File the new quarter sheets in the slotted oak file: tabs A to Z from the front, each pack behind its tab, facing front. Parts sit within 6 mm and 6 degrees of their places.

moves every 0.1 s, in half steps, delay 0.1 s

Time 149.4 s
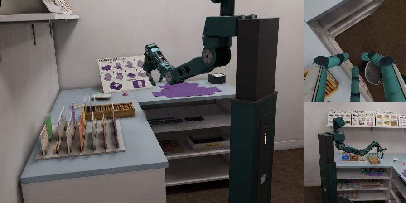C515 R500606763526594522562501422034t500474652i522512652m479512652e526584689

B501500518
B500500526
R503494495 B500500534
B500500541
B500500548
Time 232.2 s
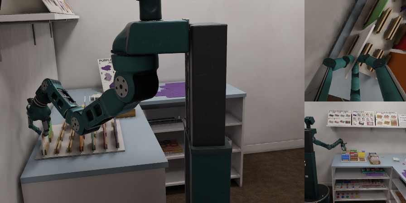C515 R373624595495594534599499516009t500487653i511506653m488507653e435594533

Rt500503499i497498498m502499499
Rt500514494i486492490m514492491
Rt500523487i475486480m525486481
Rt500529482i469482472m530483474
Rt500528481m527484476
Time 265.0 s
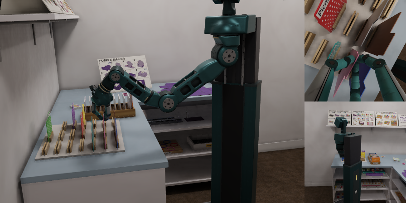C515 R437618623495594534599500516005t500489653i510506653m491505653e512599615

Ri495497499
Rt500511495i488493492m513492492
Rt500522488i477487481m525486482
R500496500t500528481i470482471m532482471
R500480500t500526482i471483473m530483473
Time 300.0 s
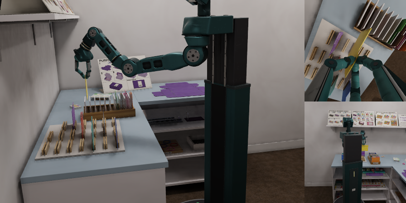C515 R406579695498599517599499517000t500491651i505503652m495503651e470566668

R546494592
R548498589
R553502589
R556506586500498500500
R557508584
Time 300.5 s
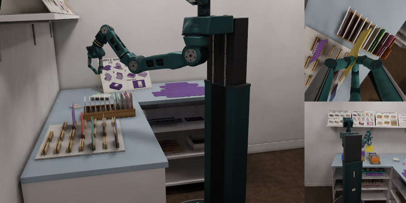C515 R419579720498599517598499517000t500491651i505503652m495503651e478565684

R559510581501498503500
R553510566
R542508549
R523504526
hold
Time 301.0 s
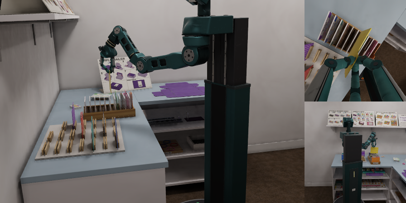C515 R433581737497599517598500519000t500491651i505503652m495503651e488568697

hold
hold
R500528500503502499500
R502560501504502500500
R500580500
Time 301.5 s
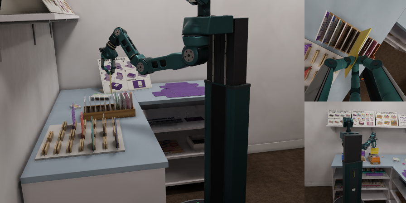C515 R433586738497598518598499518000t500491651i505503652m495503651e489570697

R500584500
R501582498
R500572500
R500554500
R500536500
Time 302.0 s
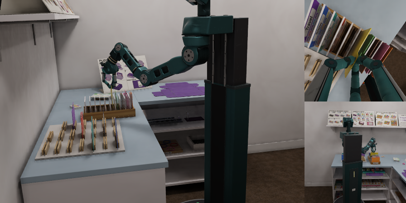C515 R433607738497598519598499518000t500491651i505503652m495503651e492585693

R500528500
R500530500
R501530498
R501526498
R500516500
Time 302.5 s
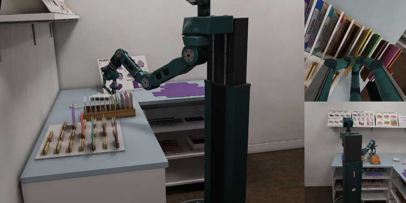C515 R433615738497598519598499518000t500491651i505503652m495503651e494590691

R500504500
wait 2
R500500500t500519489i475485480m524486481
R500504500t500507497i491495495m509495495
Rt500499500i501500500m499500500
R500504500
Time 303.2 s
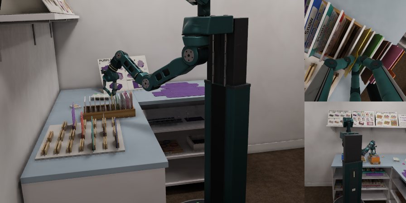C515 R433617738497598519598499518000t500490652i506503653m494503652e495591691

Rt500499499i501501499m499501499
R501496498t500499499i501501499m499501499
R499472497t500495500i506503500m494503500
R494446490503504499500t500488500i511507500m489506501
R478444461506514494500t500486500i513508500m487507501
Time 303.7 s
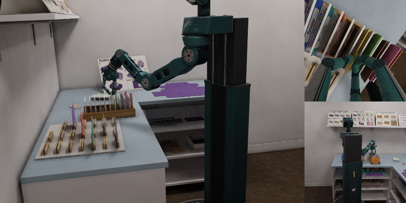C515 R433613737497598519598499518009t500485652i510506652m490506652e494591691

R463458428507522490500t500492500
R454476408511528492500
R455490401512530495500
R459500402513530500500
R464506406513530505500
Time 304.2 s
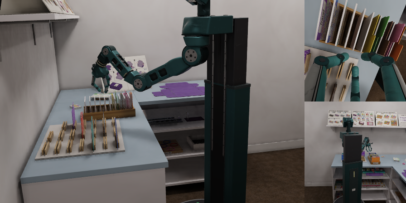C515 R423605717508596527600494494034t500474652i522512652m479512653e483588678

R471510417511526508500
R480512435510518507500
R489508465505510503500
R497502489
R500498500500500500500
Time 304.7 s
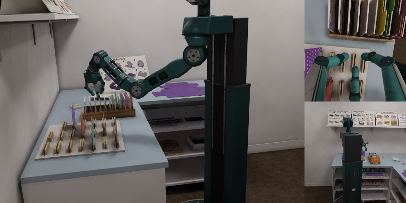C515 R417607700508594533597500476034t500474652i522513652m478512653e479594662

hold
R500500500
B495500509
B488500524
R503498499 B479499540
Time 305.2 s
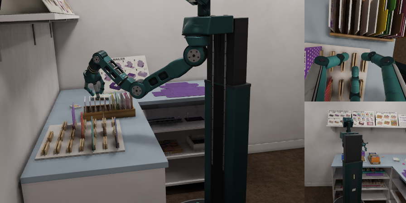C515 R417608698508594534598500479034t500474652i522513652m478512653e480593661

B472499552
R504498497 B467498560
B465498565
B465498565
B467498561
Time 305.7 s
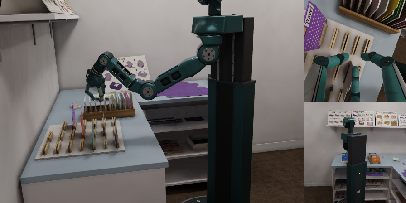C515 R424607674500594535600500500034t500474652i522513652m478512653e492593652

B472499554
B478499541
B486500526
R497502501 B495500511
R496502503
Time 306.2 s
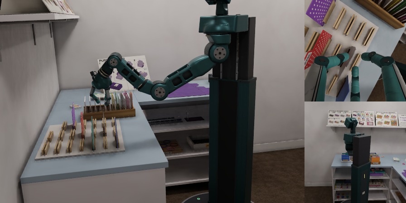C515 R432607659495594534599500516034t500474652i522513652m478512653e504594647

hold
hold
hold
hold
hold
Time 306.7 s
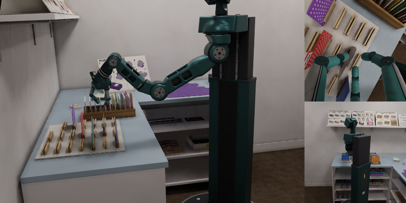C515 R432607659495594534599500516034t500474652i522513652m478512653e504593647

hold
R502522496t500503500i498499500m503498500
R506540494t500504500i497498500m505497500
R503544495t500504500
R499536497t500504500i496498500m505497500
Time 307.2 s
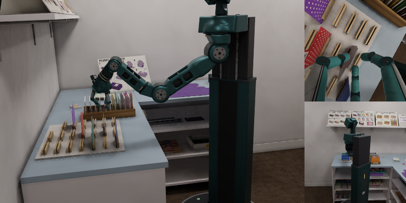C515 R432613657495594534599500516028t500477652i520511652m482511653e506596646

R497526501t500504500i496498500m505497500
R497516501t500504500m505497500
R498508499t500504500i496498500m505497499
R500504500t500504500i496498500m505497499
Rt500504500i496498500m505497500
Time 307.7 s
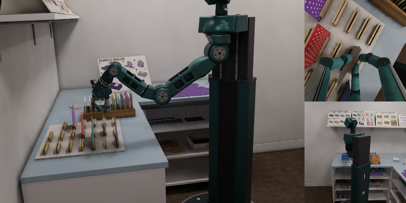C515 R431618657495594534599500516015t500483652i515509652m488507652e507599646

R500500500t500504500i496498500
Rt500504500i496498500m504498500
Rt500504500i496498500m505497500
Rt500499500i496498500
Rt500499500i496498500
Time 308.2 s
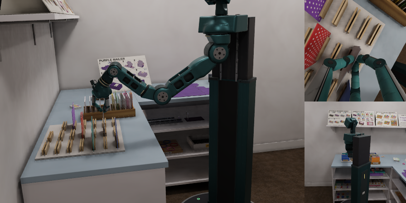C515 R431618657495594534599500516004t500488653i510506652m493504653e507599646

Ri496497500
hold
Rt500511495i487493492m515491490
R500496500t500521488i476486480m527484478
R500478500t500527482i469482470m534480467
R500456500t500524483m534481468
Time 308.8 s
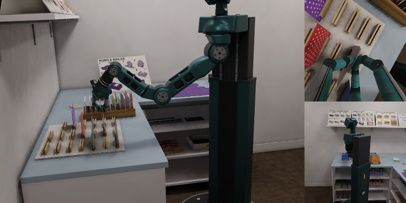C515 R431618657495594534599500516000t500489652i506504652m495503653e507599646

R500426500t500524484i470483472
R500406500i470483473
R500394500
R498394504500498500500
R491404522501494498500
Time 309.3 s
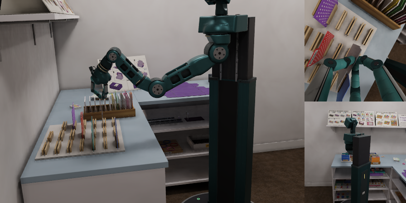C515 R431598657494594534599500516000t500491651i505503651m495503653e501588646

R482422547503490495500
R474450575504486493500
R470474595503480495500
R472488605500480496500
R476492605499480497500
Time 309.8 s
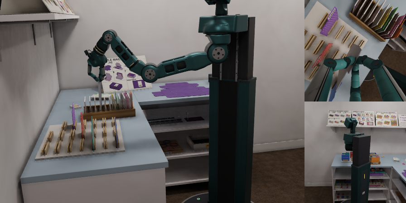C515 R426580672495593536596495527000t500491651i505503651m495503653e494571656

R481498605500480500500
R485504605498482504500
R491508606495484504500
R495510604495484504500
R498510589496486507500
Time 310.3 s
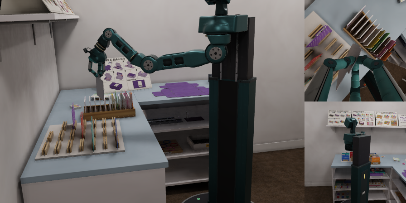C515 R421580701489594533590495543000t500491651i505503651m495503653e495563676

R502508569496492507500
R503504538500496504500
hold
hold
hold
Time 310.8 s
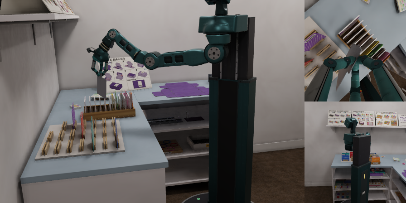C515 R421582717483594530587500550000t500491651i505503651m495503653e498561686

R500500500
B503500495
B511500483
B522499466
R496502498 B532499450
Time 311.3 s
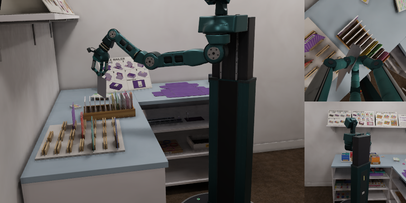C515 R421582719483594530588500548000t500491651i505503651m495503653e498561686

R496502498 B539498440
B542498435
R501500503 B541498436
B537498443
B529499455
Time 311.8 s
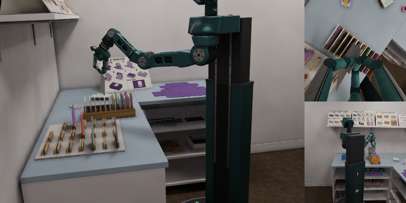C515 R421582739491594533596500528000t500491651i505503651m495503653e490561691

B519499472
R501498498
hold
R503498499
hold
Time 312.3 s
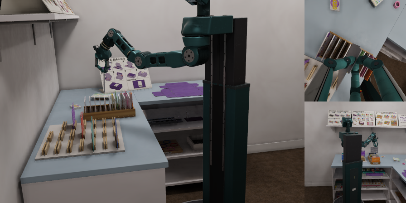C515 R423582748494594534598500519000t500491651i505503651m495503653e486561694

hold
hold
hold
hold
R505528503496502491500
